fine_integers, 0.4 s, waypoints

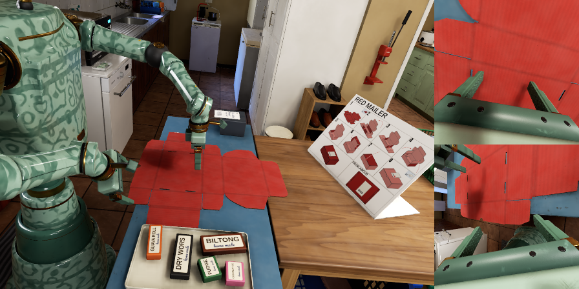R 336 -168 64, 32 57 -75, 25 -82 -52, 110. L 540 40 35, 6 1 -100, 1 -100 -1, 95. Base. Camera 522 -878 628, 8 86 -50, 99 -2 12
33609,-16764,6360,-24868,-1915,-5223,11000,53973,3974,3521,-31281,-150,-992,9482,0,0,0

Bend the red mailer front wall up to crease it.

33609,-16773,6343,-24860,-1916,-5218,11000,57664,4748,3346,-31294,-151,-1259,9490,-5,-18,2
